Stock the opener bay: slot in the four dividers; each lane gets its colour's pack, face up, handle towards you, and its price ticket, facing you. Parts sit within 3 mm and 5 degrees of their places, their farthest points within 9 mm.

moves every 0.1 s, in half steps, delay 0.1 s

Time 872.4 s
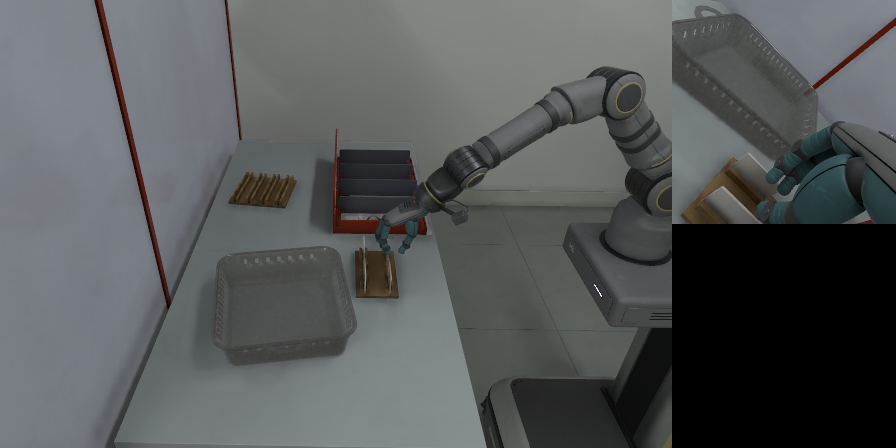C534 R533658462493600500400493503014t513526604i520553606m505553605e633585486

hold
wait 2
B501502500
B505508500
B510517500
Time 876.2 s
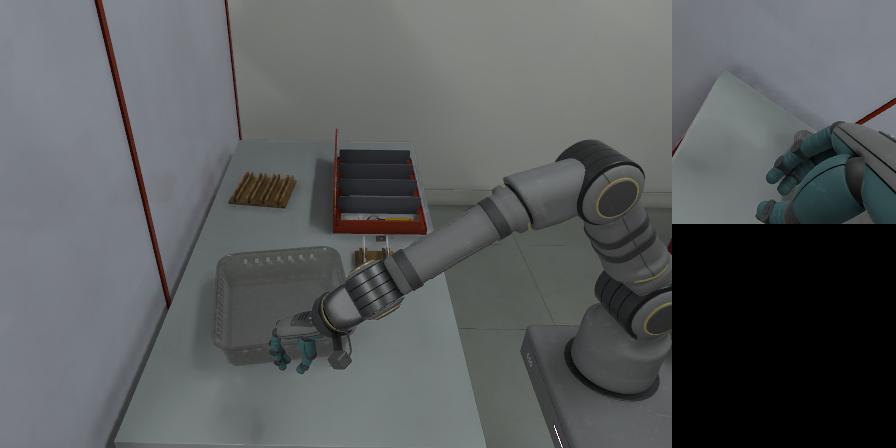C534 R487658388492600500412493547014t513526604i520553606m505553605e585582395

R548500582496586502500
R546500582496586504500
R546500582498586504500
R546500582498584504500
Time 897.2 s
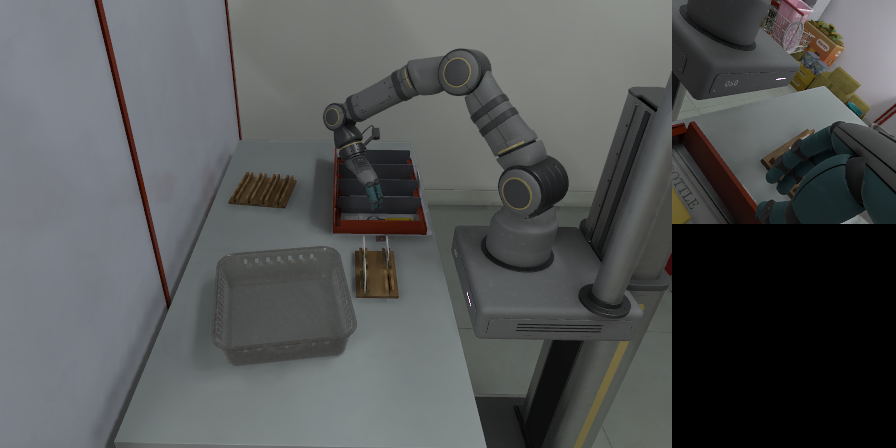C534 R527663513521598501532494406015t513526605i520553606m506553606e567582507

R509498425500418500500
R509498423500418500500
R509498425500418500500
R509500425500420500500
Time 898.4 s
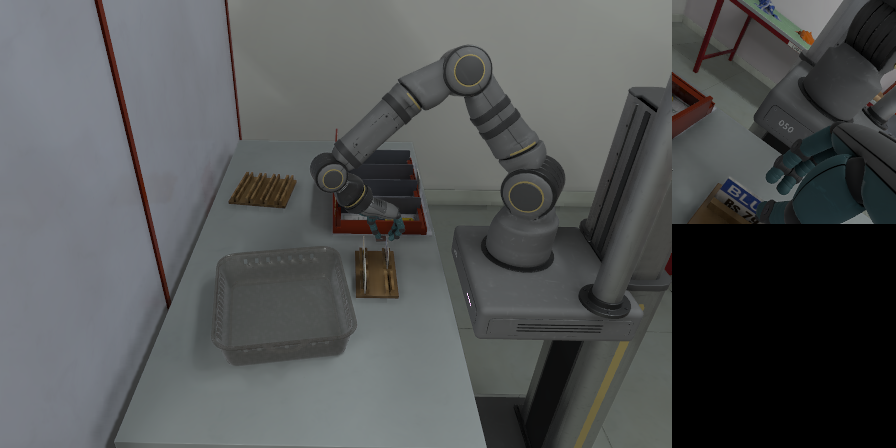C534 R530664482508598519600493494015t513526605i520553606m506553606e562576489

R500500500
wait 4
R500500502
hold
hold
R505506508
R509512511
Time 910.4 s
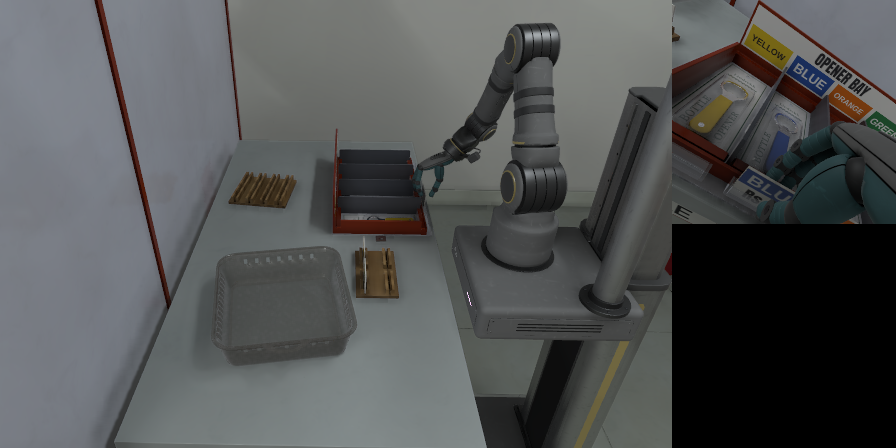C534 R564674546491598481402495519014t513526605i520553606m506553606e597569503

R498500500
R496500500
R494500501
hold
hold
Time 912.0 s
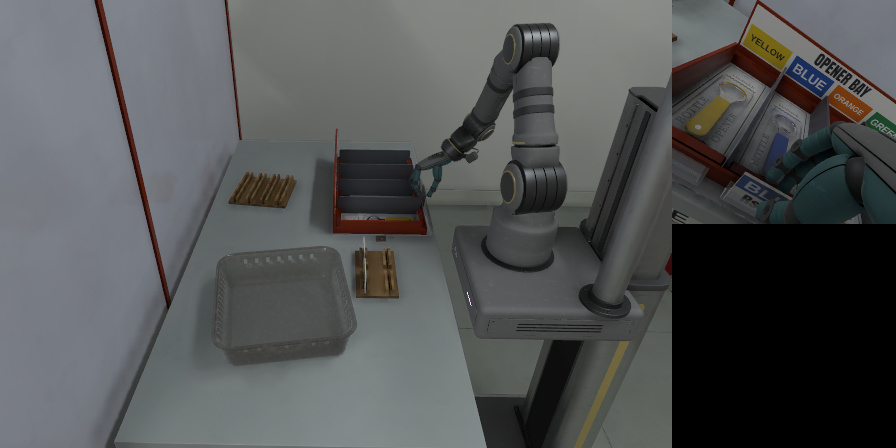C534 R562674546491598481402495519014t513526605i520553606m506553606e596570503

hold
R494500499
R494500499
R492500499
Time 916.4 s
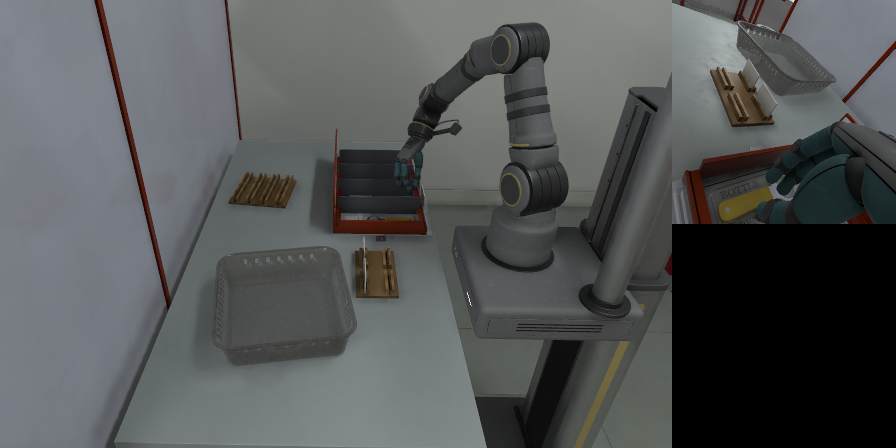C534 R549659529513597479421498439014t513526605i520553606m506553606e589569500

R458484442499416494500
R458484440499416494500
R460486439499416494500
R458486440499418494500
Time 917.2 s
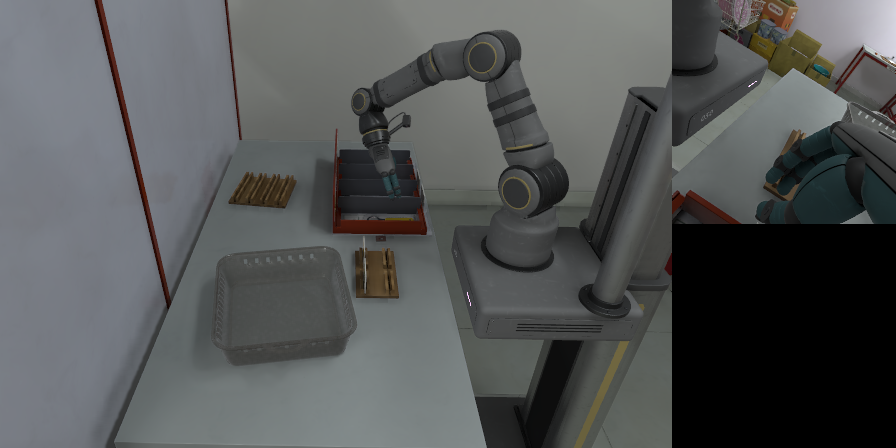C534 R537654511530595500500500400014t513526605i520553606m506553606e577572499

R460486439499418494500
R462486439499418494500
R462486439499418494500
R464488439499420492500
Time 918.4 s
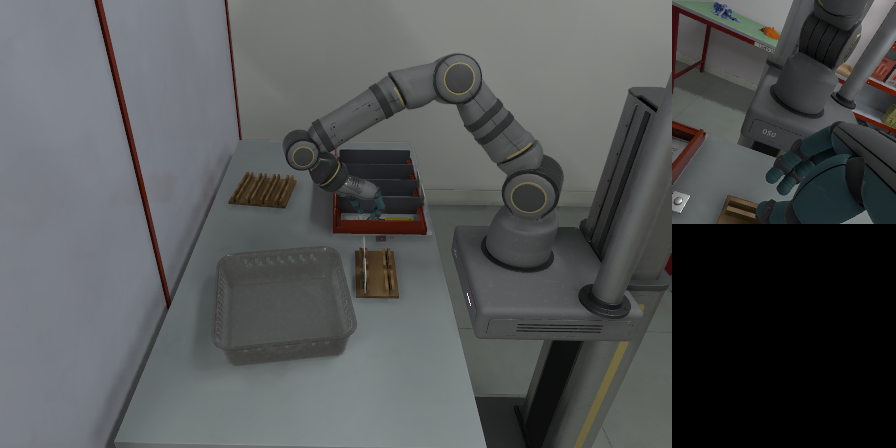C534 R520651484515592535597494475014t513526605i520553606m506553606e557580487

R490578483502474500500
R495554492
hold
hold
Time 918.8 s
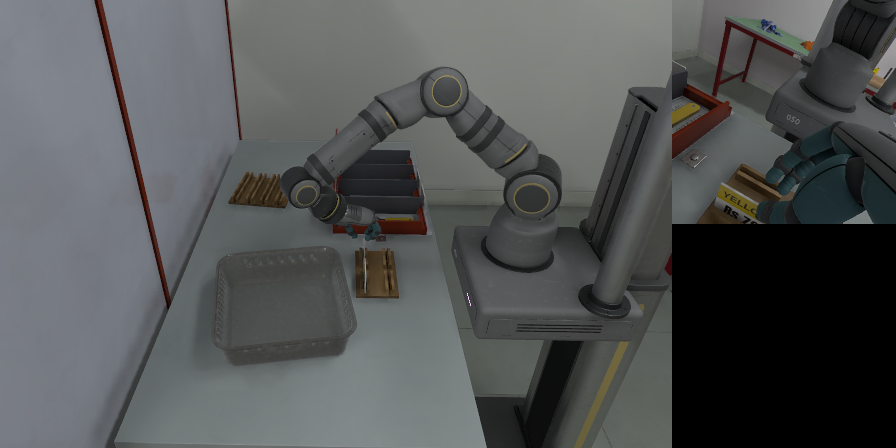C534 R517663480508592539600493494014t513526605i520553606m506553606e551585485

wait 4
R500498502
hold
hold
R507506511
R512514519
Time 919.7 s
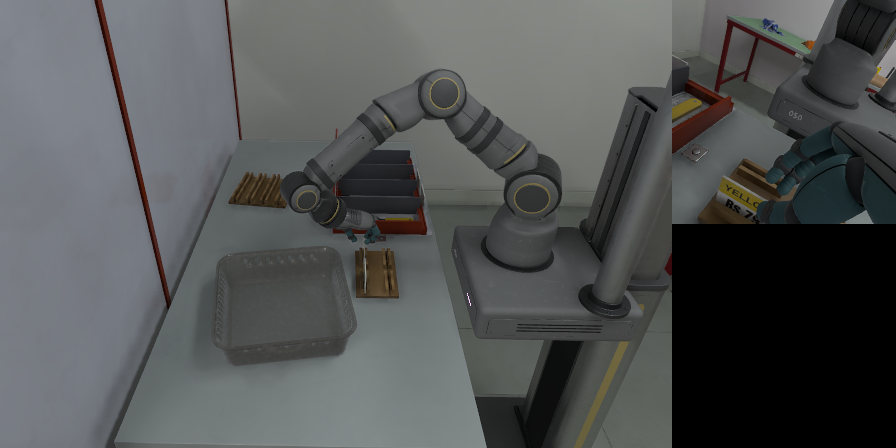C534 R517664480508592539600493495014t513526605i520553606m506553606e550586485

R514520525
R515522527
R510524519
R507526511
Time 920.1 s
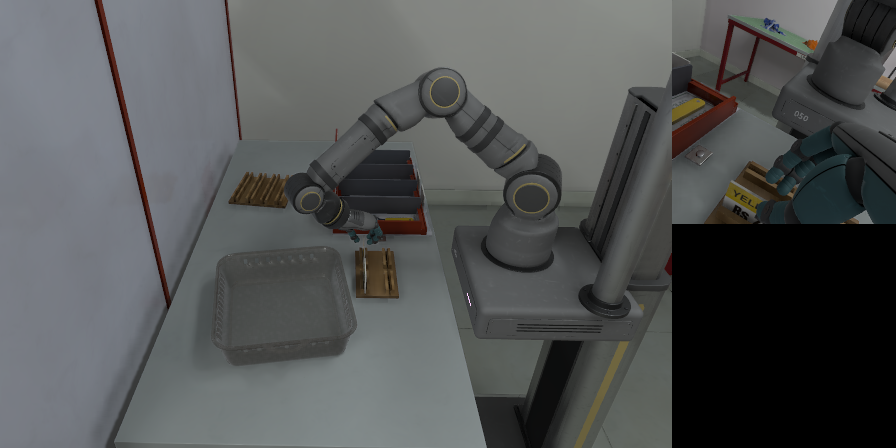C534 R519667483508592539600494495014t513526605i520553606m506553606e551586486

R503528506
R500526502t500504500i500496500m500496500
R500520502t500506500i500494500m500494500
R500514500t500506500i500494500m500494500
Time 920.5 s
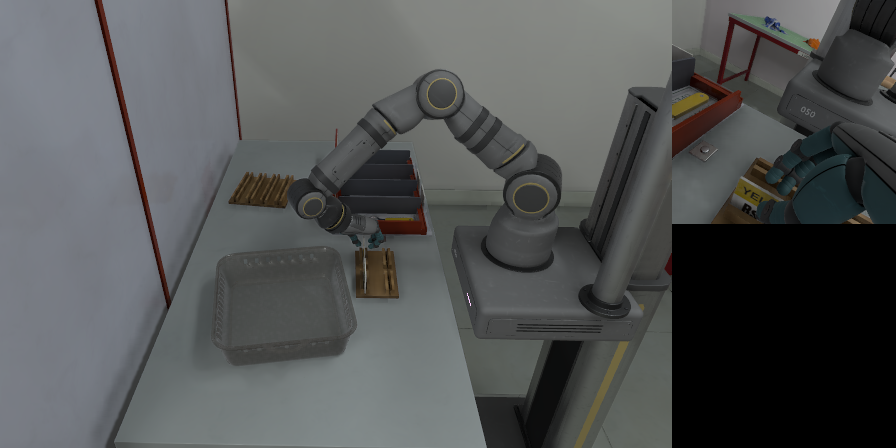C534 R520671484508592539600493495013t513526605i520552606m506552606e550587487

Rt500506500i500493500m500494500
Rt500506500i500494500m500494500
Rt500503499i499497499m500498499
Rt501506498i499497498m499497498
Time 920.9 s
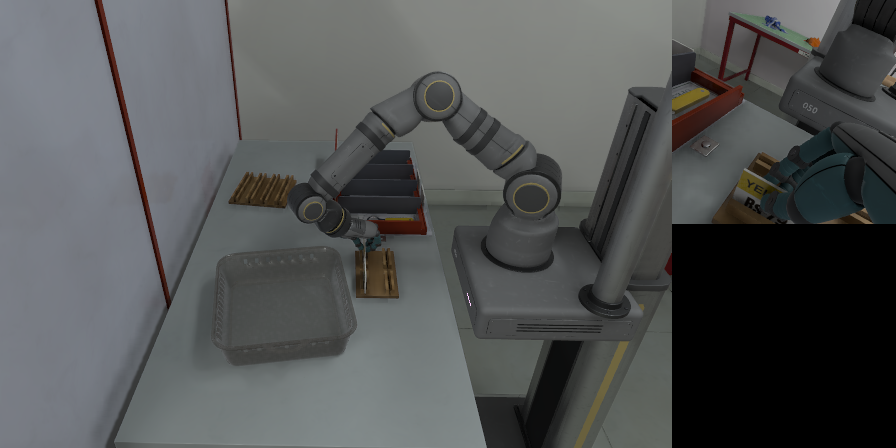C534 R520673484508592539600493495000t513533605i521545606m506545606e549588487

Rt501508497i498497498
Ri499499499
R500488502i500499499
R500470502i500499499
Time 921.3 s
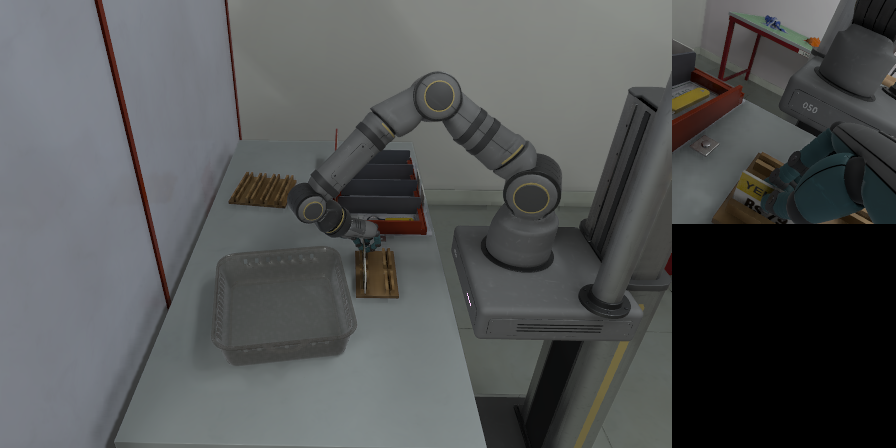C534 R520673484508592539600493495000t512533605i519543606m505545605e549588487

R505454506500510500500
R511448513500528500500
R520452522502546500500
R525464528502560500500
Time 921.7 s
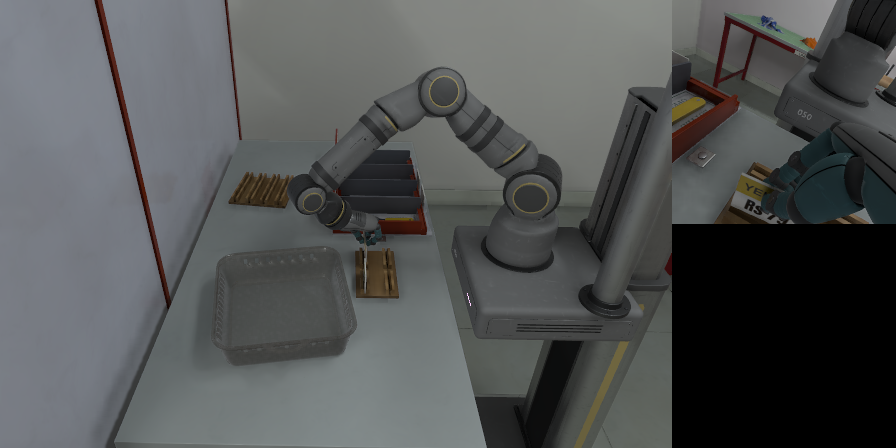C534 R520667485510592538599494491000t512533605i520543606m505545605e552585487

R527474532502566500500
R527482532502568500500
R527484534502568498500
R527488532502568498500
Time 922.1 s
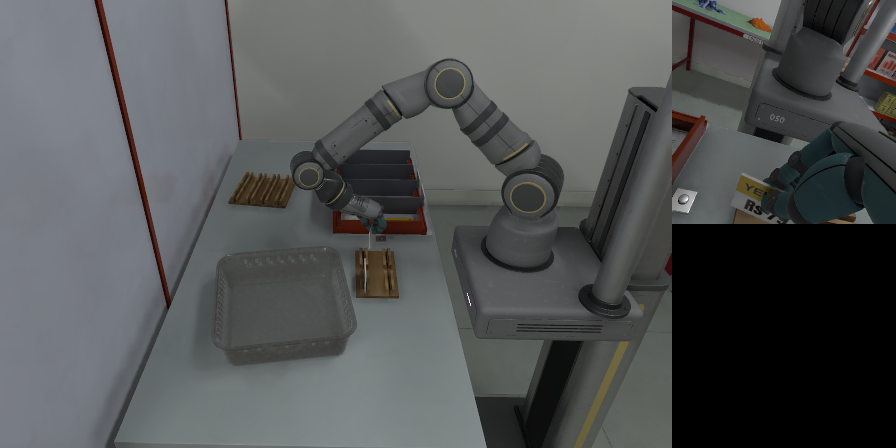C534 R524662489521591534591494459000t512533605i520543606m505545605e556583491

R527490532502568498500
R527490534502568498500
R527492534502566498500
R529492533502566498500
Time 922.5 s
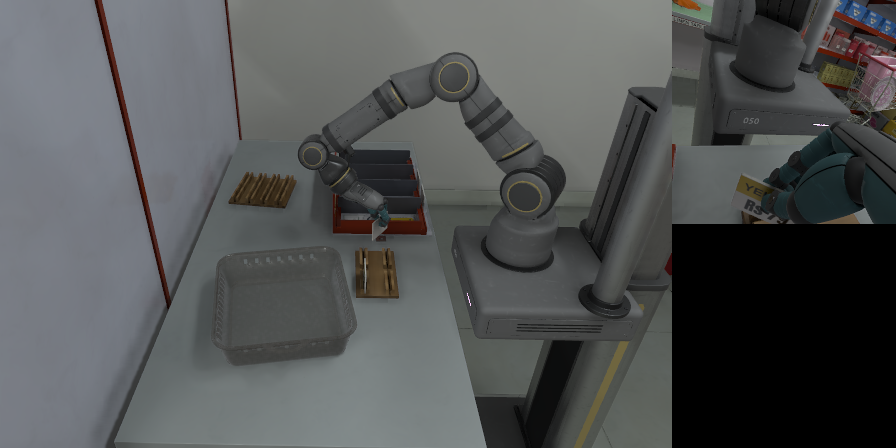C534 R529661494533591525570494429000t512533605i520543606m505545605e560581496

R529494533502566496500
R529494533502568496500
R529496533502568496500
R529496533500568498500
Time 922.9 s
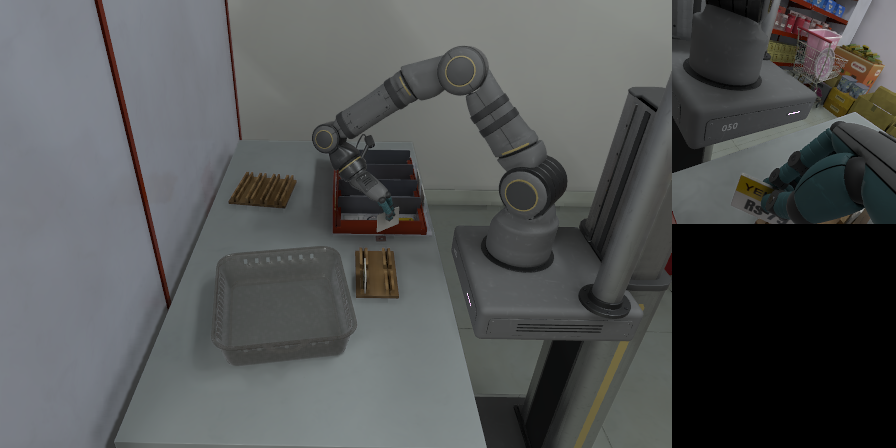C534 R533660498541590514544494410000t512533605i520543606m505545605e565579499

R529496533500568498500
R529496533500566498500
R529496533500566496500t500508497i500500499
R531496533500566496500
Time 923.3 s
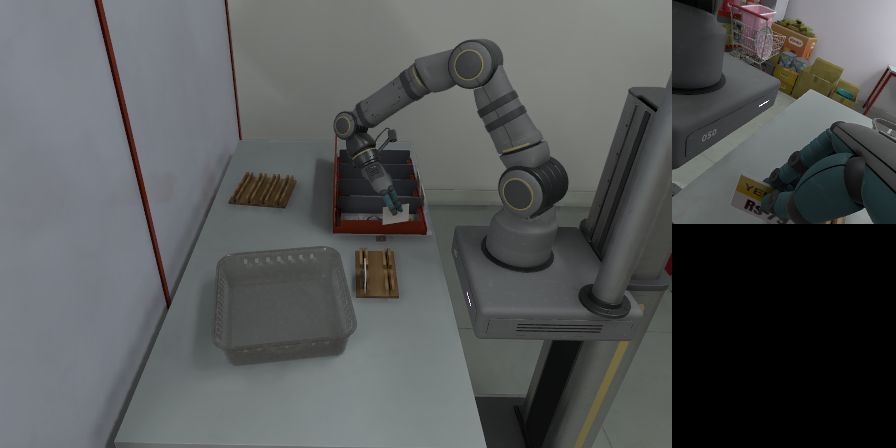C534 R539659503544590496504494400000t512533605i520543606m505545605e572576502

R531498533500568496500
R531498533500568496500
R531498533500568498500
R531498533500566498500
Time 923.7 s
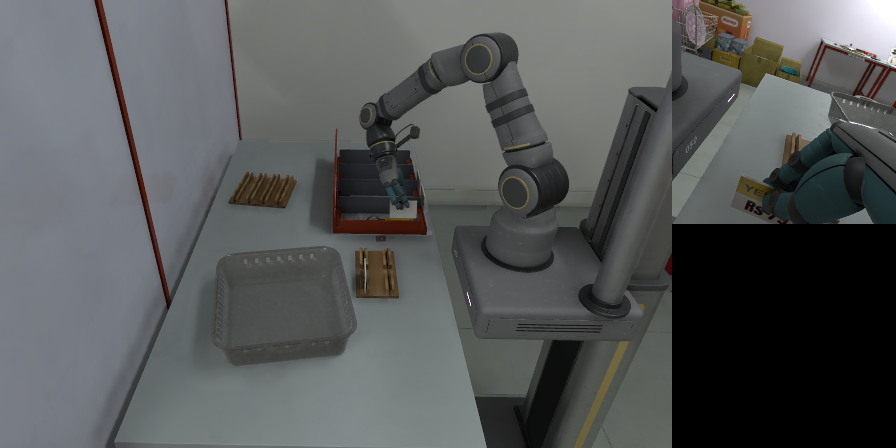C534 R544659508542589480468494405000t511533605i520543606m505545605e578573503

R533500533500568498500
R533502533500568496500
R533502533498568496500
R533502533498566496500
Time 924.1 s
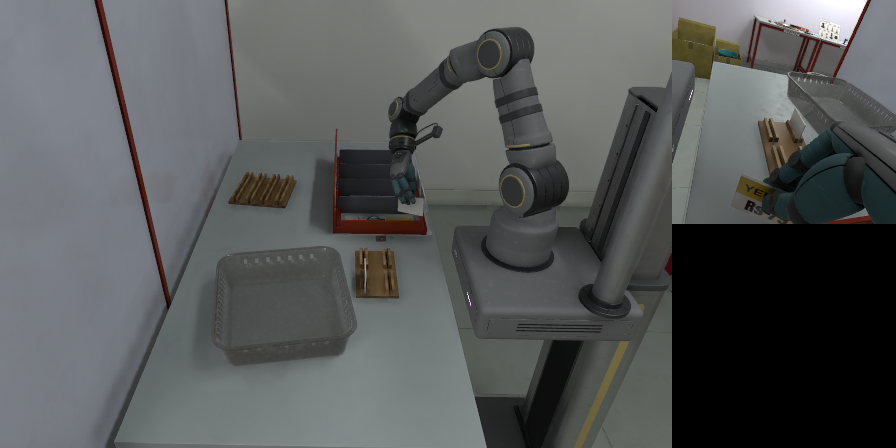C534 R548659512533588466436494423000t511533605i520543606m505545605e584571502

R533504531498566498500
R533506531498566498500
R533508531498568498500
R535510531498568498500
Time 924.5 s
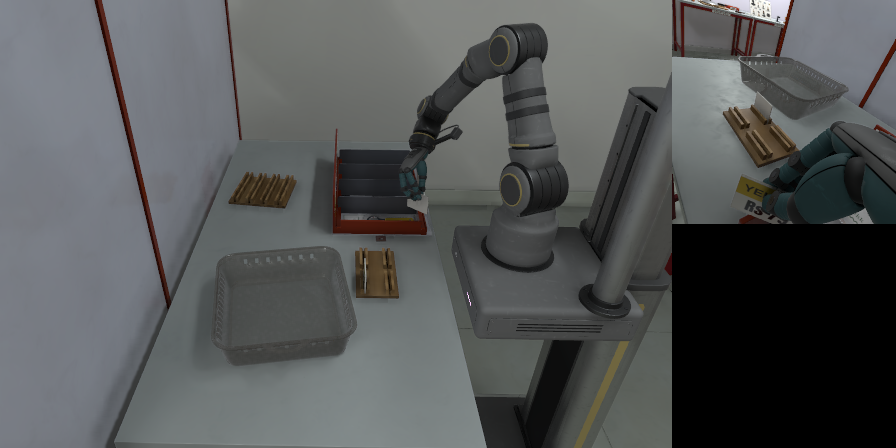C534 R553659517520587455413495451000t511533605i520543606m505545605e590569500

R535516531498568498500
R535522529498566498500
R530530525498558498500
R524536520498546498500
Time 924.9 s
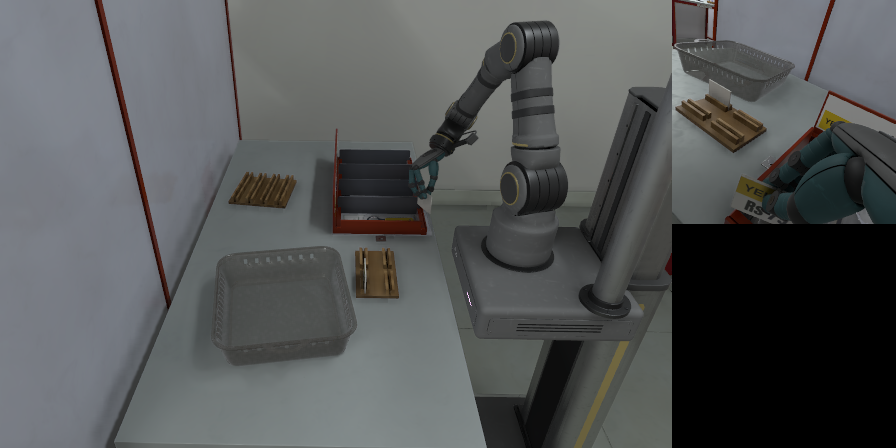C534 R558661521503586450401495486000t511533605i520543606m505545605e594567499

R513534513500532498500
R507524507
hold
R500504502500502500500
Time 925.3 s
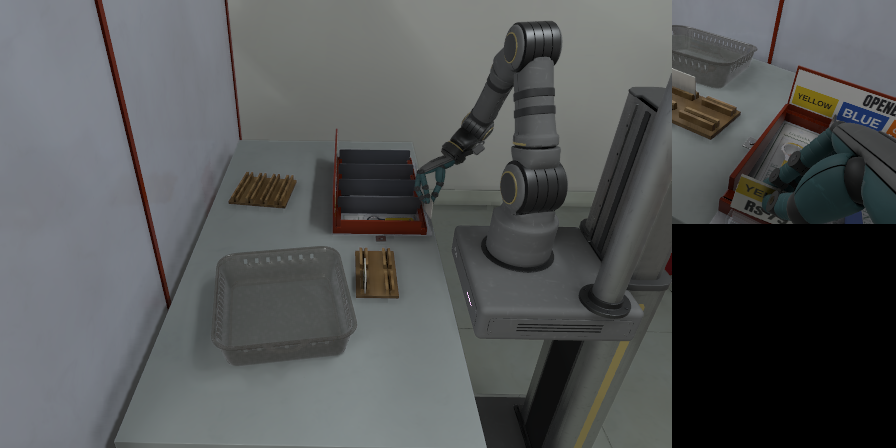C534 R561667524493586450400496507000t511533605i520543606m505545605e596568500

R498500500
hold
hold
hold
hold
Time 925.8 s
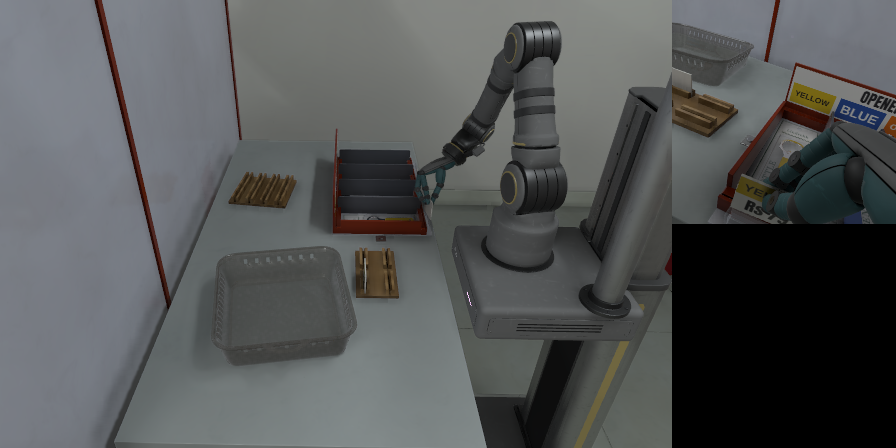C534 R561667524492586450400496508000t511533605i520543606m505545605e596568500

R498500498
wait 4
R498504500500506498500
R498508500500512496500
R498510500498516496500
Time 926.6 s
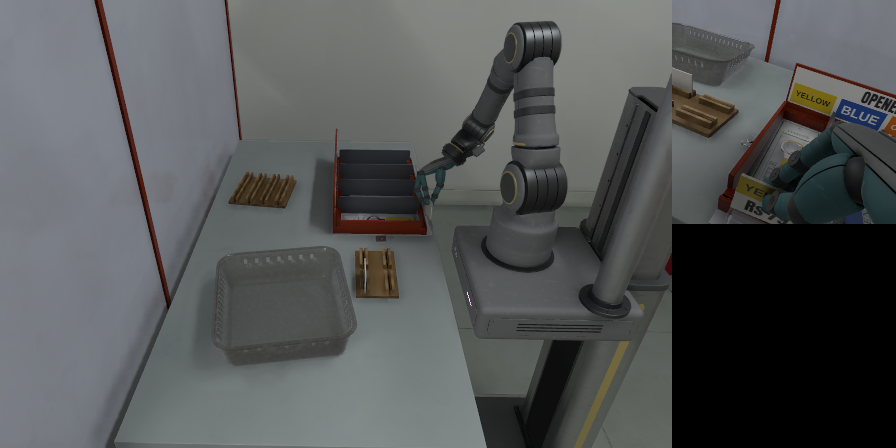C534 R561667524492586450400496509000t511533604i520543606m505545605e596568500

R498512502498516496500
R498512502498512496500t502508497i500500499
R500516502
R500514502
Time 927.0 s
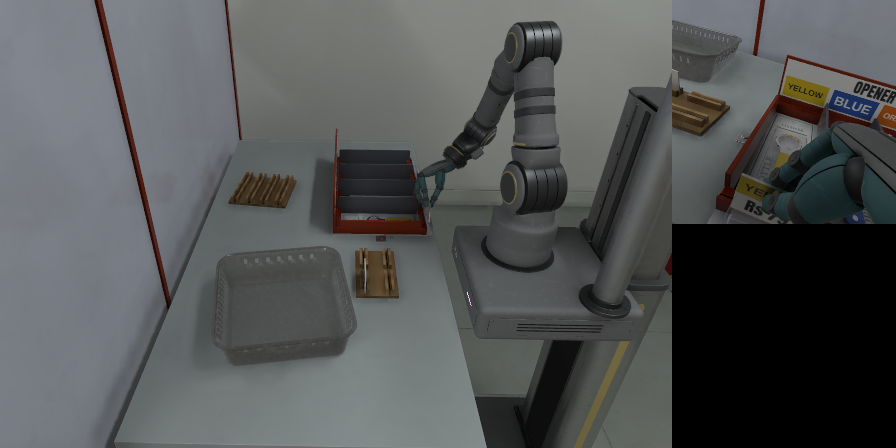C534 R561669524490586449401498517000t512533604i520543606m505545605e596568500

R498514504
R498514504504502500500
R498516500508500499500
R499516492518500500500
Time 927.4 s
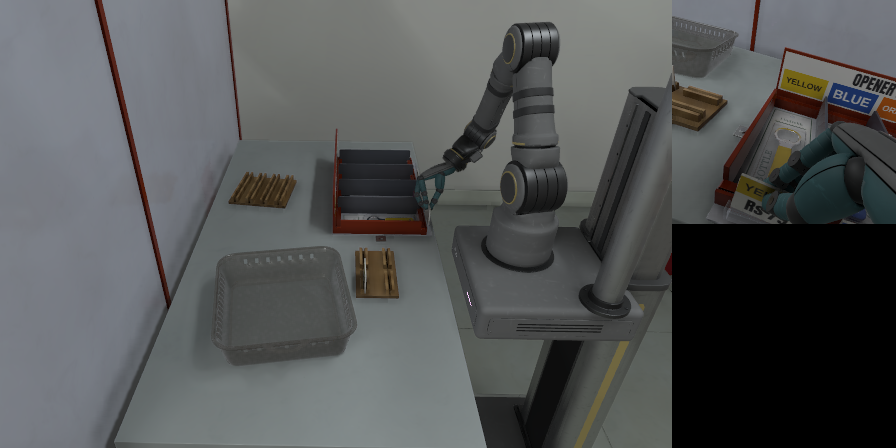C534 R561671525490586449402499518000t512533604i520543606m505545605e595569502

R499514486524500500500
R499508488522500500500
R499504492514500499500
hold
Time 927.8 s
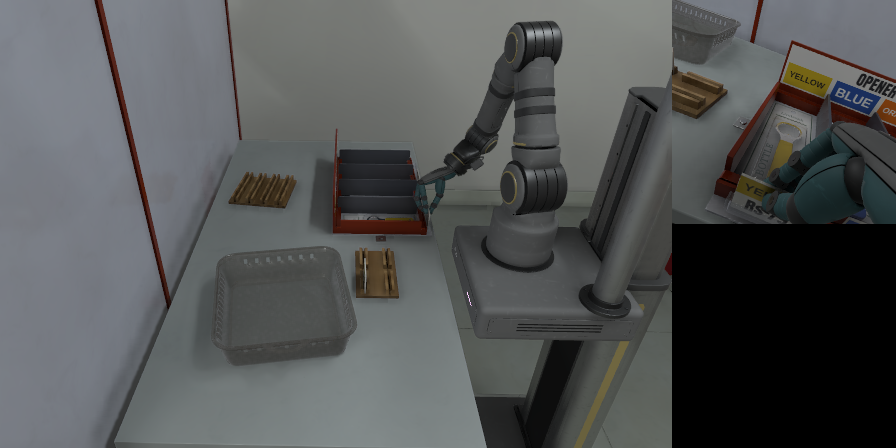C534 R561674524489590457402497518000t512533604i520543606m505545605e596567499

hold
R498500500
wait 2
R498502500
Rt501504499m500498499
Rt500499500m500499500
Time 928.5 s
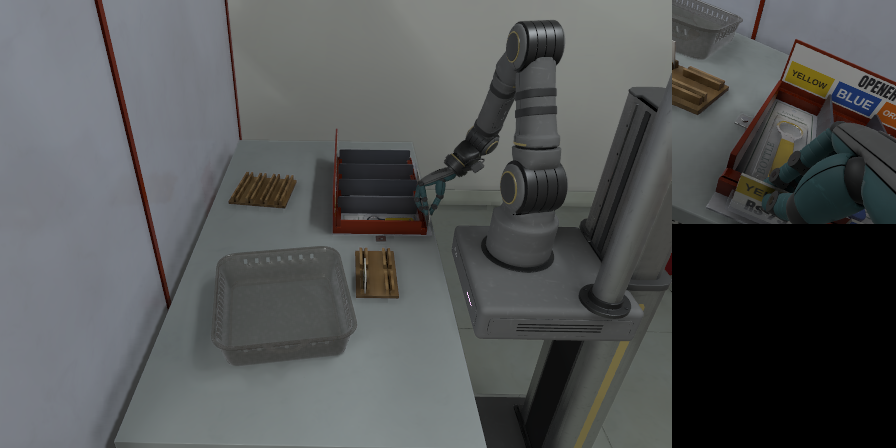C534 R561674523490591461402497518000t512533604i520543606m505545605e596567498

Ri500501500m500501500
Rt500499500i500503501m500502500
Rt500499500i500505502m500503500
Rt500498500i501508502m500504500
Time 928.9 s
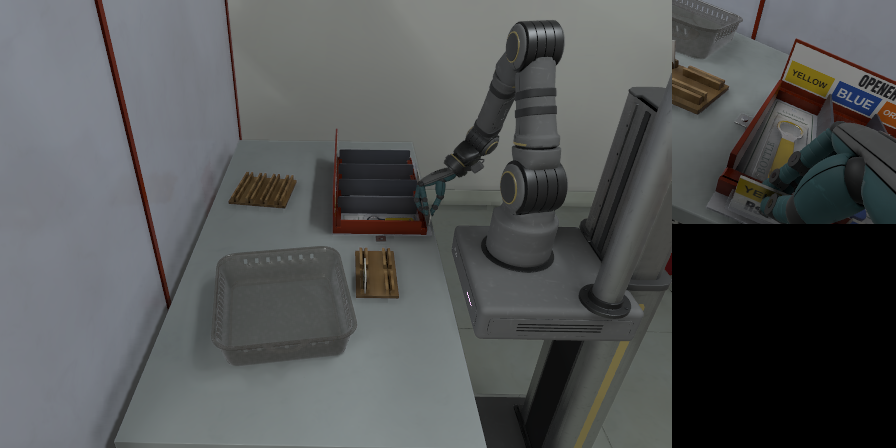C534 R561674523490591461402497518001t512530605i519542605m505546606e596567498

R498500500t501494500i499509500m500506500
Rt501496500i500508499
hold
Ri501503499
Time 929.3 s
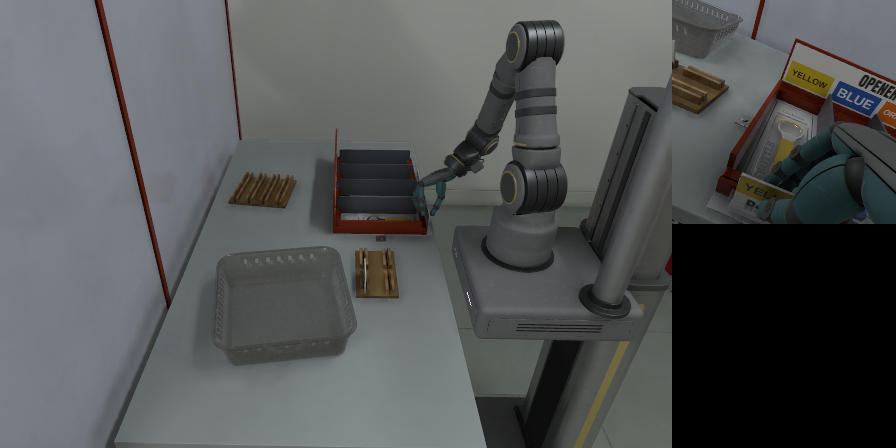C534 R561674523490591461402497518012t512526605i519550606m505552605e596567498

Ri501501500
hold
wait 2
R498480500
R496458498500496500500
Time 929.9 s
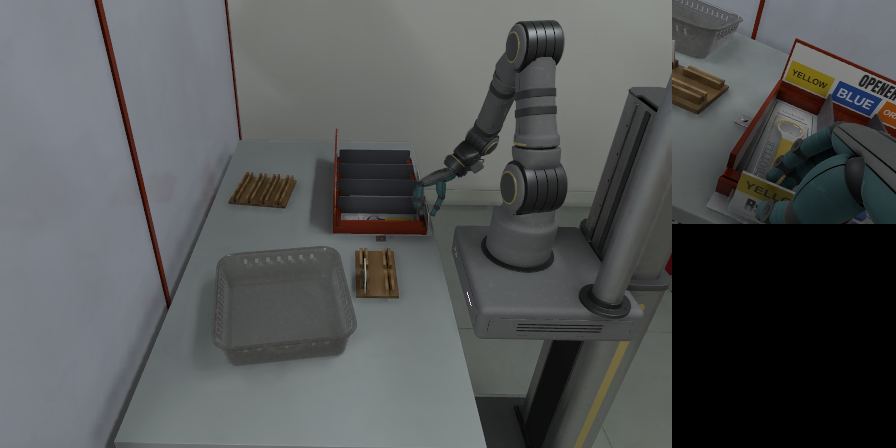C534 R561674523490591461402497518014t512526605i520553606m505553605e596567498

R489436487502480500500
R478428474506460499500
R468438461508440501500
R461452451508428501500
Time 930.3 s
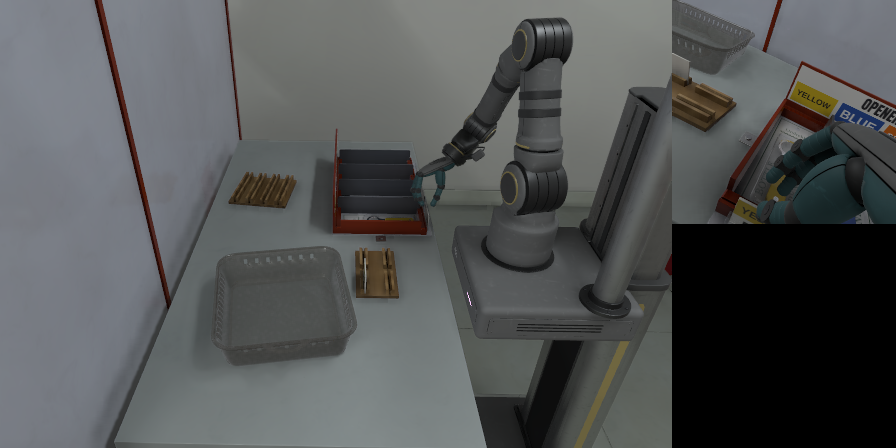C534 R559665521494592462400496506014t512526605i520553606m505553605e596565492

R459468448508420503500
R457478446508418503500
R457482446509418505500
R457484446509418505500
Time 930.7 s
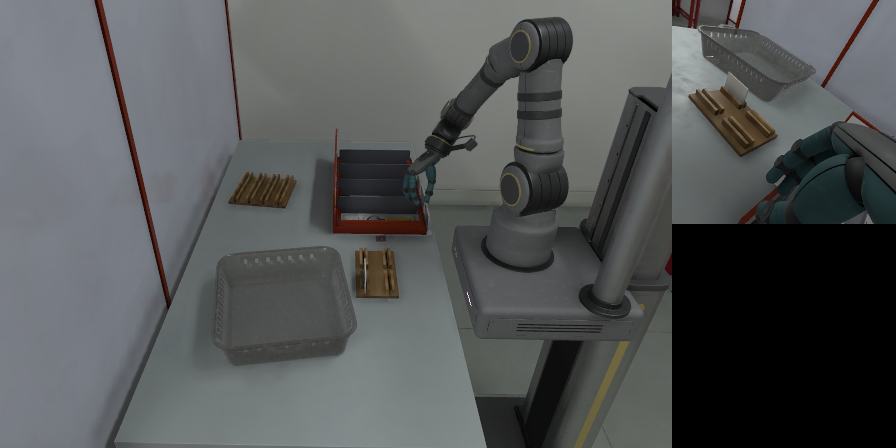C534 R554660513508594467407496465014t512526605i520553606m505553605e594564488

R459486446509418507500
R459486446507418507500
R459486444507416509500
R459486444505416510500
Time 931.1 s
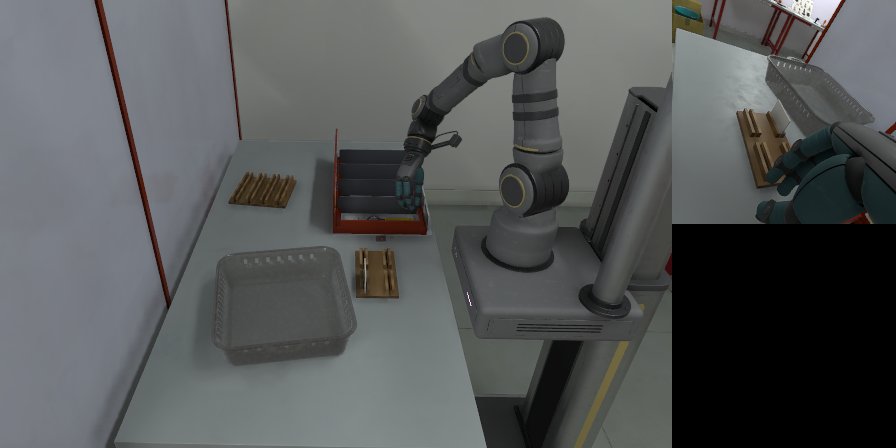C534 R547658505518596478431496427014t512526605i520553606m505553605e591564489

R459486444505418510500
R461484445503418510500
R461484445501418510500
R461484445501418510500e471510511
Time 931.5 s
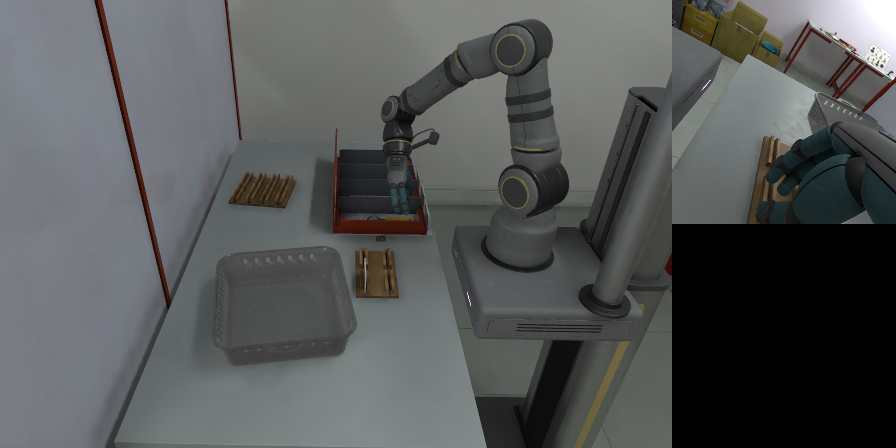C534 R541655497520597489470495405014t512526605i520553606m505553605e587565489

R461486445499418510500
R461486445499418510500
R463486445497418510500
R461486445495418511500
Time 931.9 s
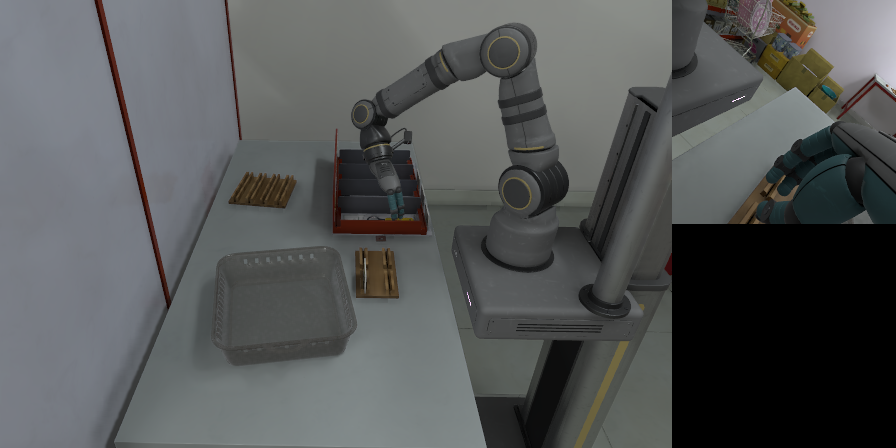C534 R535653488518598497515495401014t512526605i520553606m505553605e582567490

R463484445495418509500
R463484447493416509500
R463484447493416509500
R461486447493418509500
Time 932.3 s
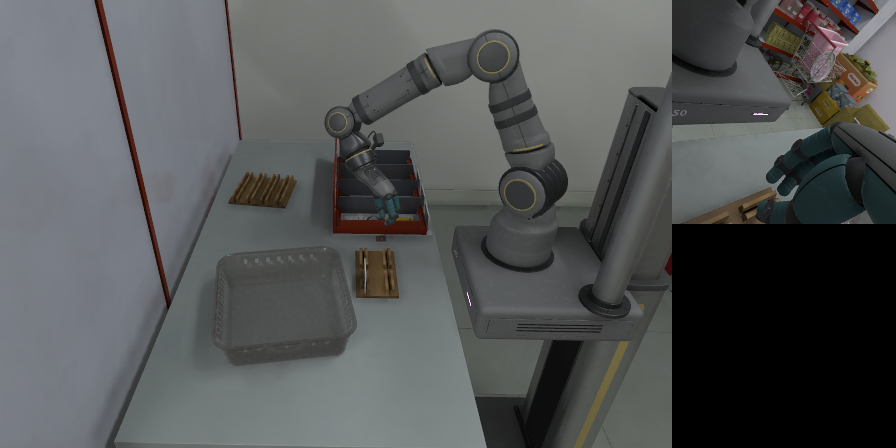C534 R530651481514599501552494415014t512526605i520553606m505553605e575569491

R461486447493418507500
R461488447490418505500
R463496447490418503500
R463508447490418503500
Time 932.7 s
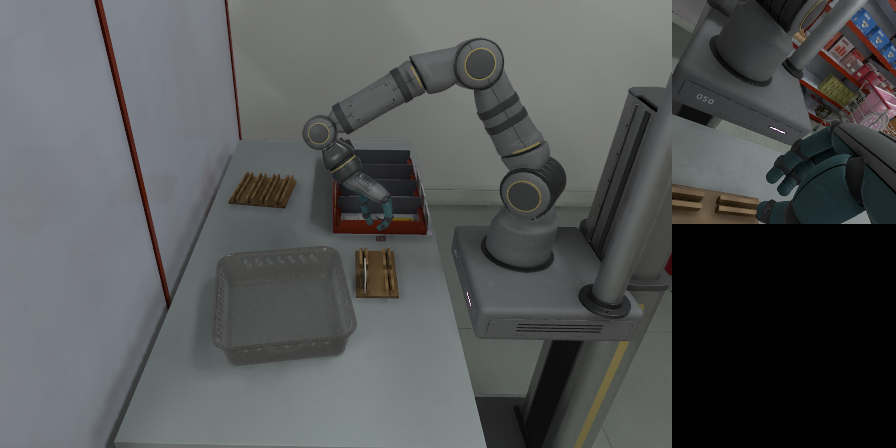C534 R524649473509600502584494446014t512526605i520553606m505553605e567573490

R466540453490426503500
R470570459492436503500
R477584472494456501500
R488580483496474500500
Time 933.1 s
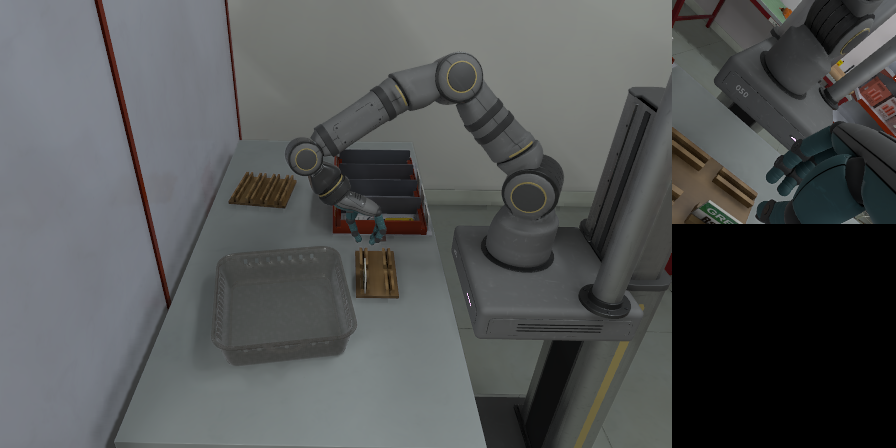C534 R518655464507600500599493489014t512526605i520553606m505553605e558579487

R495554494498488500500
hold
hold
hold
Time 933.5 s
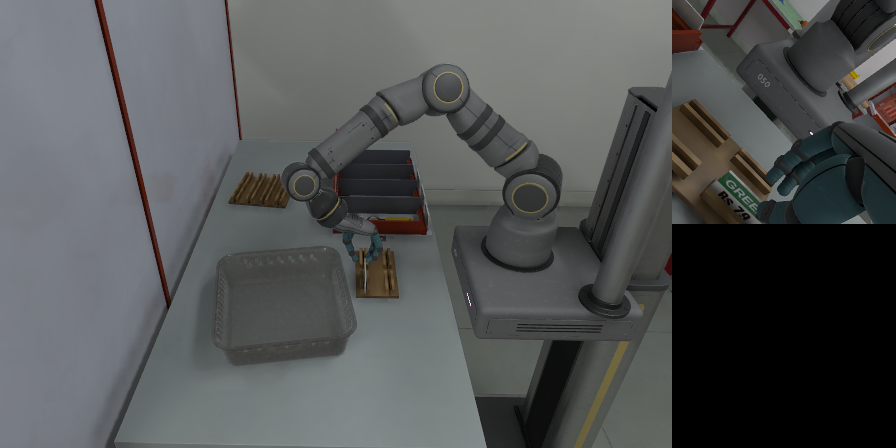C534 R517664463507600499600493497014t512526605i520553606m505553605e552585487

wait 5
R500498502
hold
hold
R504506504
R509514505
R513520507
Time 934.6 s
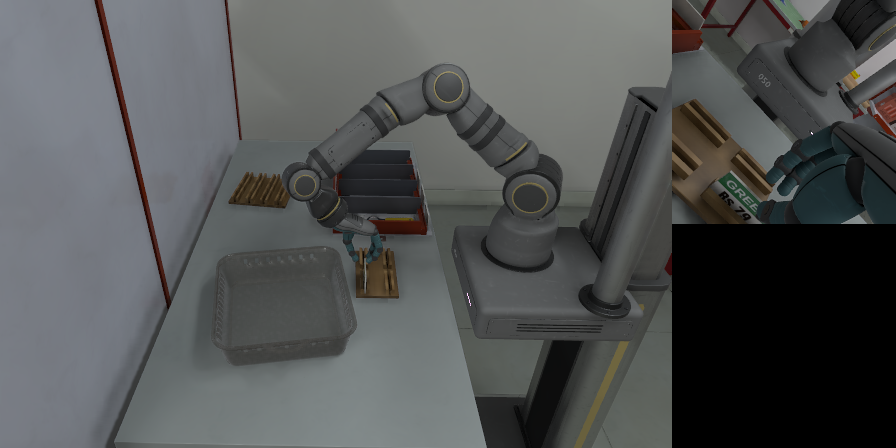C534 R517664463507600499600493497014t512526605i520553606m505553605e552584487

R513522507
R509524505
R504526504
R502528502
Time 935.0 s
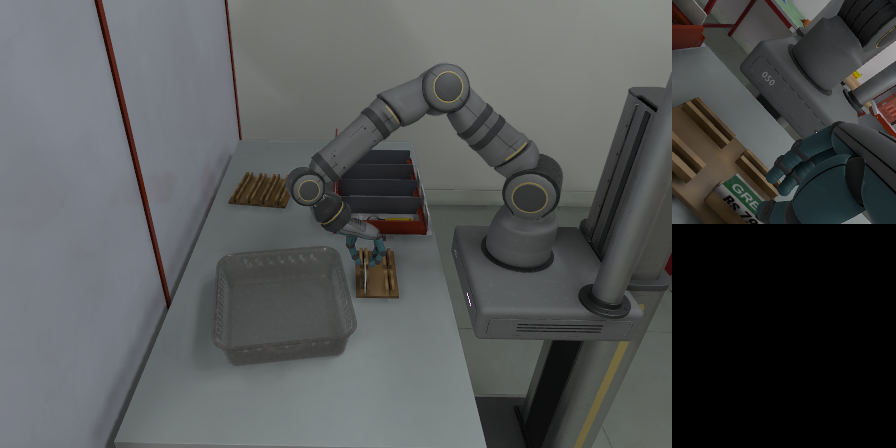C534 R519667464507600500600493497014t512526605i520553606m505553605e552585488

R502528500t500504500i500496500m500497500
R500522500t500506500i500494500m500495500
Ri500494500m500495500
Rt500506500i500493500m500494500
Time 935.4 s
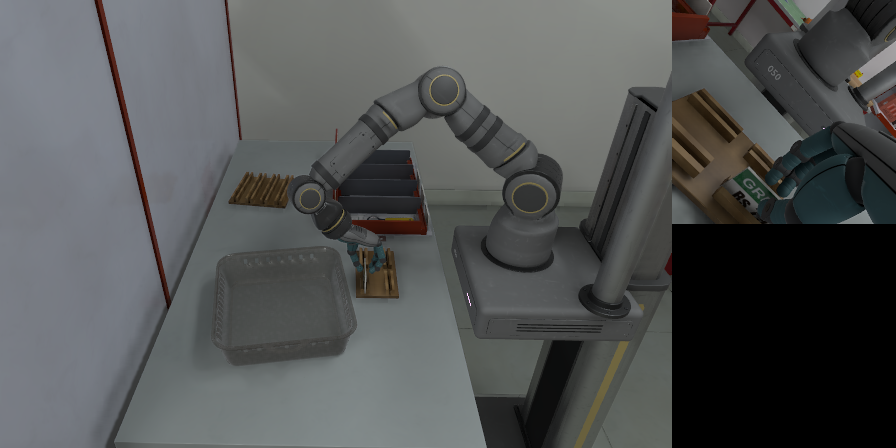C534 R519671464507600499600493497009t513529605i520550606m505550606e551586488

R500502502t500505500i500493500m500494500
Rt500505500m500494500
Rt501504498i499497498m500499498
Rt501508496i499497498m500498497
